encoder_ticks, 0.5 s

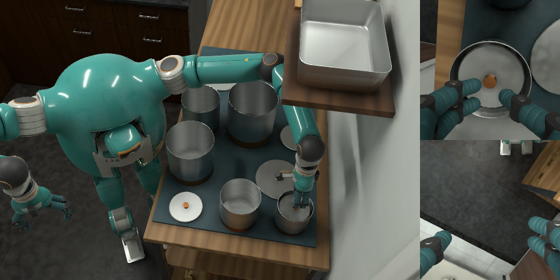R joints 126 89 -91 123 118 -91 -32, 353 -258 1113, 0 0 -100, 0 100 0, 82, tips 0 -50 146, 12 49 147, -12 49 147. L joints 103 82 -96 78 108 -78 -12, 528 443 1004, 8 -2 -100, -90 44 -8, 18, tips 0 18 146, 12 -17 147, -12 -18 147. Torso joints 472. Base. Camera 945 -44 2051, -56 25 -79, 41 91 0
3476,3059,1013,3442,3393,1017,1681,82,0,-50,146,12,49,147,-12,49,147,3217,2986,959,2935,3278,1164,1914,18,0,18,146,12,-17,147,-12,-18,147,472,0,0,2048

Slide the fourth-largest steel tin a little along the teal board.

3476,3060,1013,3442,3393,1017,1681,83,0,-51,146,12,49,147,-12,49,147,3217,2985,960,2934,3278,1163,1914,126,0,86,138,12,-83,141,-12,-79,143,472,0,0,2048
